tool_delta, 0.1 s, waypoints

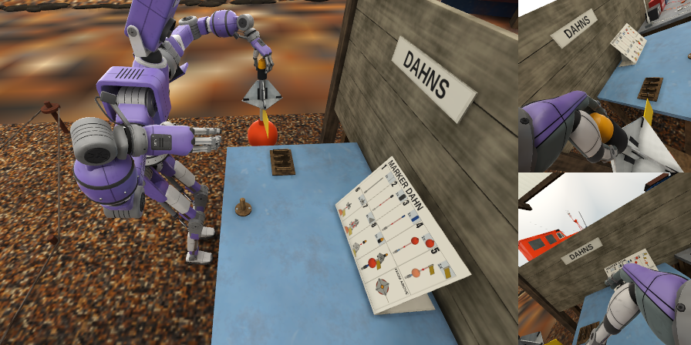R -164 369 519, 24 47 85, 96 0 -27, 96, tips 15 -12 123, 21 106 124, 4 106 125, -13 107 122. L 8 541 1286, 0 100 0, -83 0 55, 43, tips 16 -17 124, 24 -75 125, 6 -75 125, -10 -42 57. Base. Camera 1658, -1 71 71, 100 2 0

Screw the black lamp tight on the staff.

R501501500500501499500t500500500i500500500r500500500 L500499500500500601486t499484497i499509499m500507499r500500500 B500500500
